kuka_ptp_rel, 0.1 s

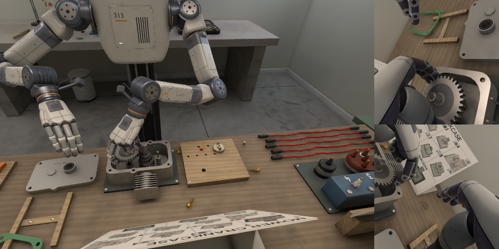R joints 24 57 -34 127 37 -53 18, 517 -198 169, 34 2 -94, 77 57 29, 96, tips 15 -12 123, 21 106 124, 4 106 125, -13 107 122, -28 104 102. L joints 41 15 -54 103 34 -78 15, 512 -49 109, 0 0 -100, -69 72 0, 76, tips 15 2 125, 24 -88 125, 7 -89 125, -10 -43 56, -22 -42 51. Torso joints 784. Base. Camera 991 64 604, -76 14 -63, 16 99 3

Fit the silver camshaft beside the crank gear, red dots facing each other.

L: PTP_REL {A1 0.14, A2 -0.19, A3 0.03, A4 -0.29, A5 0.29, A6 -0.18, A7 0.01}
L: GRIP(61.1)
